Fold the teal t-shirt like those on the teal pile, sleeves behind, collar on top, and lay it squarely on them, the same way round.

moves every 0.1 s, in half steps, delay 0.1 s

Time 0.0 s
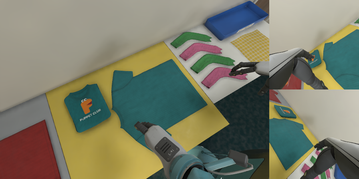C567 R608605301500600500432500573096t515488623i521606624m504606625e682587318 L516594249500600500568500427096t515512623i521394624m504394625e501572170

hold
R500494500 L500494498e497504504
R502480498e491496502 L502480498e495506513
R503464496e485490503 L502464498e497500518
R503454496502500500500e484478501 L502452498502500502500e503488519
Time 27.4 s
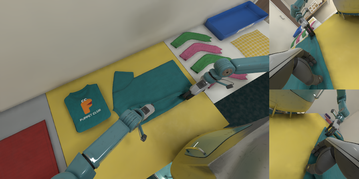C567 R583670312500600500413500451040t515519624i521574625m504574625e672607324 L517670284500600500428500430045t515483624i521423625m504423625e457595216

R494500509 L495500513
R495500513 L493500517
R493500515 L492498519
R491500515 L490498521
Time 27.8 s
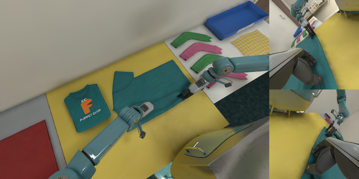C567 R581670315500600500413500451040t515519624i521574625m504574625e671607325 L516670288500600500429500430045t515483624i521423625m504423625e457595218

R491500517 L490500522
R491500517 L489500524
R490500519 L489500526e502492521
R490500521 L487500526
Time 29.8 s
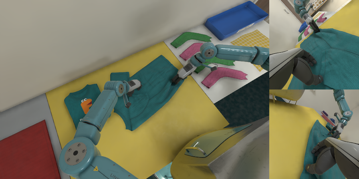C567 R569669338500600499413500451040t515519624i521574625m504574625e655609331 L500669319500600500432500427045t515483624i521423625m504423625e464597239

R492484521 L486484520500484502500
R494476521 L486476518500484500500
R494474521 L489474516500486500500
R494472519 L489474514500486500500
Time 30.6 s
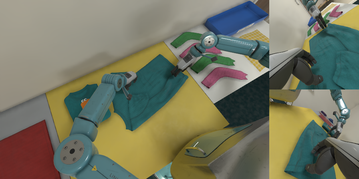C567 R567660346500600500413500451040t515519624i521574625m504574625e652605333 L495660325500600500447500415045t515483624i521423625m504423625e463591240

R499486508 L497486507
R499492506 L498492502500498500500
hold
R500500500
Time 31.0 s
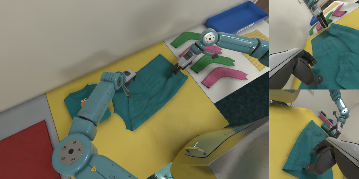C567 R567658346500600500413500451040t515519624i521574625m504574625e651605334 L495658326500600500449500414045t515483624i521423625m504423625e463590240

hold
R500500502t500503500i500497500m500498500 L500500502t500497500i500503500m500503500
R495500507502500502500i500498500m500499500 L495500505500496500500t500494500i500505500m500505500
R487500514504498503500t500509499i500494499m500498500 L490502508500492500500i500505500m500505500
R480502521505498505500t499500500i500499500m500501500 L486502512500488500500t500498500i500501500m500501500
R477502526507498505500t500506499i500495499m500498500e479496506 L481500513502486500500t500492498i500505499m500503499
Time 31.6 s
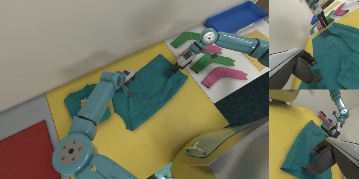C567 R565658349499600501413499450031t515525624i521570625m504572625e649605334 L493658327500600500452500412035t515478624i521428625m504428625e463590241

R474502530507496507500t500498500i500501500 L477500516502484500500t500498500i500502500m500501500
R471500533509496508500t500503500i500498500m500499500 L474502518500482500500t500493499i500505499m500503499e503492507
R467502536511496508500t500497501i500502501m500499501 L476504520500480500500t500503501i500499501m500501501
R466504538511494508500t500498501 L474504522500476500500
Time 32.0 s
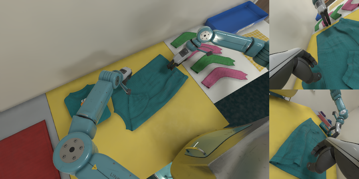C567 R559659355493600507415498448029t515526624i521569625m504571625e643605335 L488659330500600500463500407027t515473624i521432625m504430625e464589242

R466506540510494510500m500499500 L472504521502474500500
R466504540512494512500 L471504523502474500500i500499500
R466506538512494512500 L474506522502474500500m500500499
R469508537512494510500 L476508522500472500500
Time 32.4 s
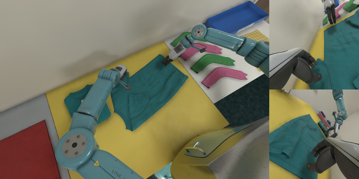C567 R550660365484598515418495443032t515523625i521570626m504570625e634606335 L482660336500600501484501401031t515476624i521430626m504430626e465589244

R471510535514494511500 L476510520500470500500
R473510534514494511500 L478510518502470500500
R478512529514494513500 L481510517502470500500e509498516
R481510527514494513500 L483512515500470500500
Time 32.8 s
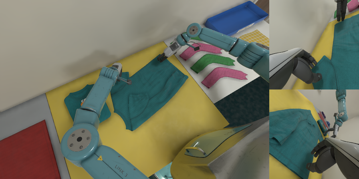C567 R545661372476595522421494439032t515523625i521570626m504570625e627608334 L477662339500600501503501400032t515476624i521429626m504430625e467589247

R485512524512494510500 L487510514500472500500
R486510518512496510500 L490512512502474500500
R489512514509498508500 L492512511502482500500
R491514515 L496514509500492500500
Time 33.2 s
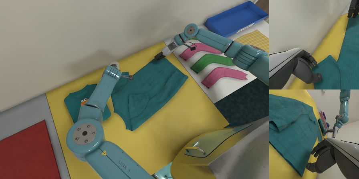C567 R542664377468590529423493436032t515523625i521570626m504570625e624610333 L475664342500600502523502403032t515476624i521429626m504430625e470591250

R493516513 L497516507
R494518511 L497518506
R496518509 L497518506
R497516506 L497518506
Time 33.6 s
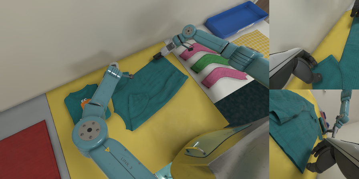C567 R540667379467590529424493436032t515523625i521570626m504570625e617609332 L474667344500600502524502403032t515476624i521429626m504430625e471593252

R497514504 L497516504
R497514504 L500514502
R498512502 L500510500
R500510500 L500508500
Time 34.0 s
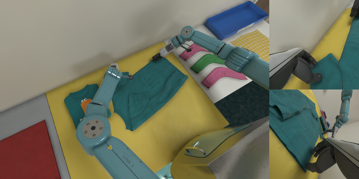C567 R540671380467590529424493436032t515523625i521570626m504570625e613609330 L474671344500600502524502403032t515476624i521429626m504430625e473595253

L500506500
hold
hold
hold
hold
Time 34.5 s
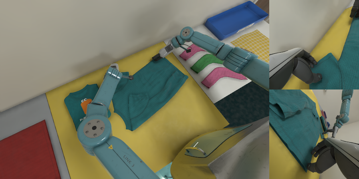C567 R540671380467590530424493436032t514523625i521570626m504570625e613609330 L474671344500600502524502403032t515477624i521430626m504430625e473595253

hold
R498504500t501506500i500494500m500495500 L501504496t500495500i500506500m500504501
R494504497 L501506494
R493506495t501506500i500493500m500495500 L501506492t500495500i500506500m500505500
R495506495t501505500i500493500m500495500 L501506492t500495500i500506500m500506500
R494506497t500505500i500494500m500495500 L501506492t500495500i500506500m500506500
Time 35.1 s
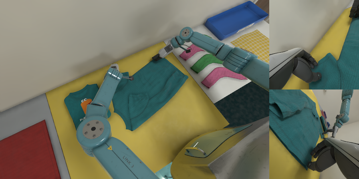C567 R538671379467590530424493436018t515530625i521563626m504564625e613610330 L474671343500600502524502403020t515471624i521436626m504436626e472595252

R494508497t500505500i500494500m500495500 L501506492t500496500i500506500m500506500
R494508497t500505500i500493500m500495500 L500506492t500495500i500507500m500506500
R496508497t500505500i500494500m500495500 L500506492t500496500i500507500m500506500
R496508497t500505500i500493500m500495500 L501506492t500496500i500507500m500506500
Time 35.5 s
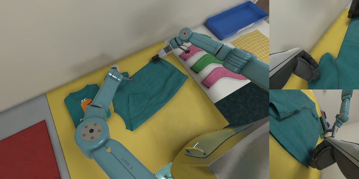C567 R537671378467590529424493436007t515535625i521556626m504558625e612610330 L474671342500600502524502403008t515466624i521443626m504442626e471595251

R496508497t500506500i500493499m500495500 L501506492t500495500i500507499m500506500
Rt500506500i500493499m500495500 Lt500495500i500507498m500506500
Rt501507499i500498499m500495499 Lt500495500m500506499
Rt501504499m500494500 Lm500505499
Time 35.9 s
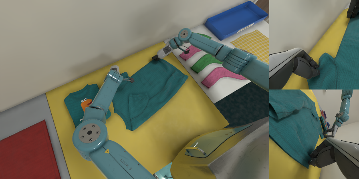C567 R536671377467590530424493436000t514537626i521551626m504552626e613610330 L474671341500600502524502403000t515463625i521449626m504449626e470595250

Rt501505499m500497500 Lt501490497i499508497m500504498
Rt501512496i500493498m500499499 Lt502482494i498513495m501506497
Rt502520493i499488496m500497497 Lt503477491i498517493m501508496
Rt503525490i498484493m500495496
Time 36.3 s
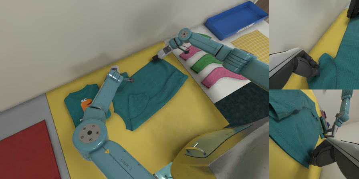C567 R536671378467590530424493436000t514538625i521552626m504549625e613610330 L475671341500600502524502403000t515462625i521450626m504451626e470595250

Li499516493
Lt503476491m501507496
Rm501498499
hold
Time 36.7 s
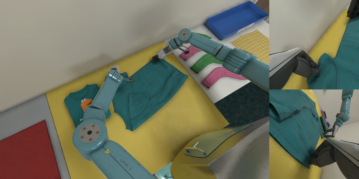C567 R537672377467590530424493436000t511540625i517553626m504547623e613610330 L474671341500600502524502403000t515462625i522451625m504452625e470595250

hold
hold
hold
R500496500 L501496496502498502500
R502490498502498500500 L503484494504498503500
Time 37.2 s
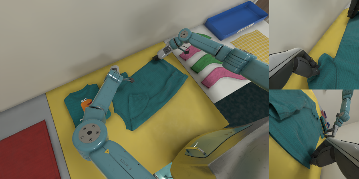C567 R537671377467590530424493436000t511540625i517553626m505547623e613610330 L475670340499600503525503403000t515461625i522451625m504452625e470595250

R503486496502500502500t506520492i503485494m500498499 L505476493504498503500e488484488
R503484494502500502500t505514495i503488496m500500501 L508472491506498501500e486482485
R505484495504500503500t504512497i502490497m500501501 L510468488508498501500
R505484495504500503500e535498509 L511468484508498501500
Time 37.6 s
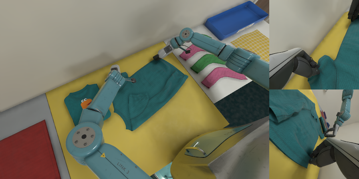C567 R538668376466588532424494435000t514539625i521553626m505548624e619611331 L476664338498600508526508404000t515461625i522451625m504452625e467592246

R508484491504500503500e535496509 L513464484507498503500
R508482491503500505500t502513496 L515464483507498503500
R510484490 L518464479509498504500
R510484490502500502500m500499499 L519468475509498504500
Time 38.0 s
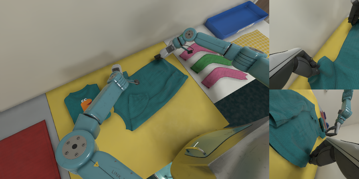C567 R539664375464587533424493435000t514540625i521553626m505549625e626611332 L480656335495599514527515405000t515461625i522451625m504452625e463590240

R510484488504500503500 L521472475510498502500
R511486486503500505500 L523472476508496501500
R510488488504500503500 L523476474507496503500
R510490488504500503500 L521480475507498503500
